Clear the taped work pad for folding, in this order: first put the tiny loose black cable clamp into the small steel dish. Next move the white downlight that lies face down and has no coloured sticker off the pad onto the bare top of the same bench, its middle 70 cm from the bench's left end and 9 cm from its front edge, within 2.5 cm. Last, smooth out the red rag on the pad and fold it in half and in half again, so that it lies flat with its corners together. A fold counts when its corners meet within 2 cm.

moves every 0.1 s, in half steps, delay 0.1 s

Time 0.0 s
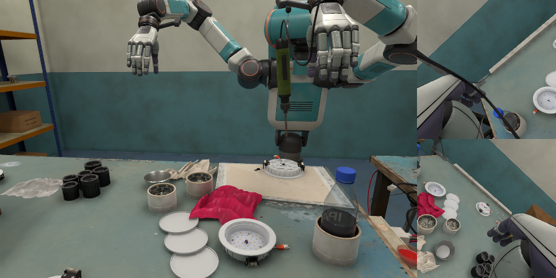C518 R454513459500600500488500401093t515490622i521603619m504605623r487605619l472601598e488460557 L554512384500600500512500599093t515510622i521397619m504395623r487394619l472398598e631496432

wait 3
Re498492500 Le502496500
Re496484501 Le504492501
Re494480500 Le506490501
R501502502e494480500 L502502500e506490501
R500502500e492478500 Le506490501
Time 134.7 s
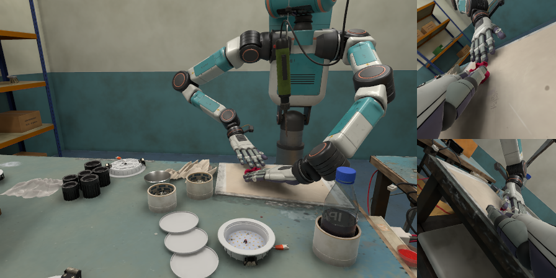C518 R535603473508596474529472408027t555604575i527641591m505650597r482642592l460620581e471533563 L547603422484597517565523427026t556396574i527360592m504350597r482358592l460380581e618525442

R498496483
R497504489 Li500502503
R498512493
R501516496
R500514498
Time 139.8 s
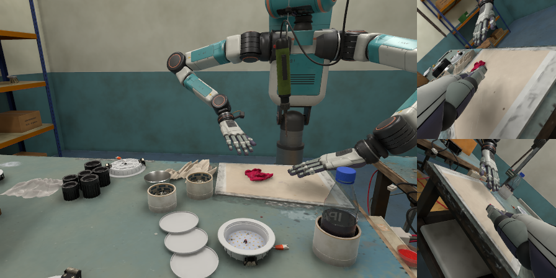C518 R526592482506598480530479407027t555604575i527641591m504650597r482641593l460620581e466513568 L581592416486599507589516457026t556396574i527359592m505351597r482358592l460380581e665510439

R466494504e560530591
R459488508e566528589 L501498502
R457488508e561522571
R453490505e554520557
R451490506e544516540
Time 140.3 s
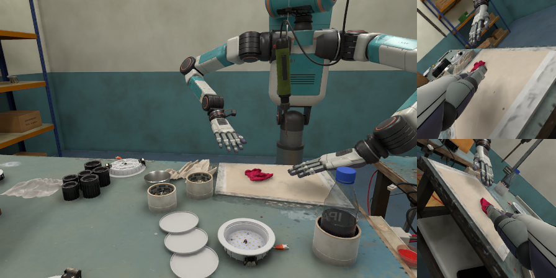C518 R516590483506598480530480407027t555604575i527641591m504650597r482641593l460620581e479518585 L581592415486599507589516457026t556396574i527359592m505351597r482358592l460380581e665510439

R451488508e534510529
R455488507e527506525
R464490505498500500500e519504515
R479494503e509502506
R491498502e504502501
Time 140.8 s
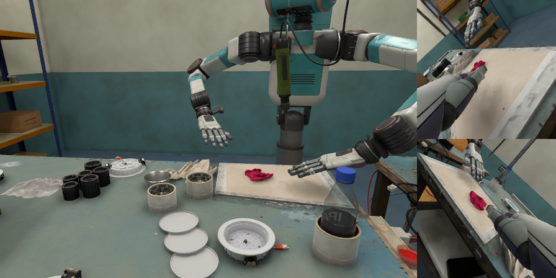C518 R504587485506598480530479407027t555604575i527641591m504650597r482641593l460620581e487521593 L581592416486599507589516457026t556396574i527359592m505351597r482358592l460380581e665510439

hold
hold
hold
R500500500
hold
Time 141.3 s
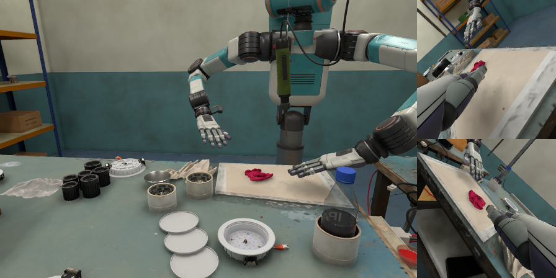C518 R504587485506598480530479407027t555604575i527641591m504650597r482641593l460620581e488521593 L581592416486599507589516457026t556396574i527359592m505351597r482358592l460380581e665510439

hold
hold
hold
hold
hold
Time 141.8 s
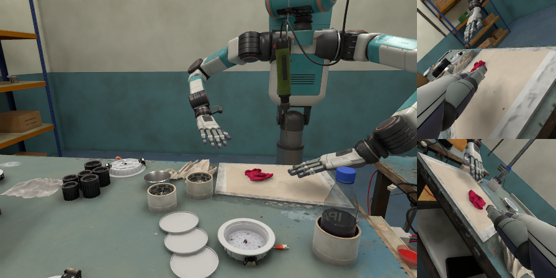C518 R503587485506598480530479407027t555604575i527641591m504650597r482641593l460620581e488521593 L581592416486599507589516457026t556396574i527359592m505351597r482358592l460380581e665510439

done
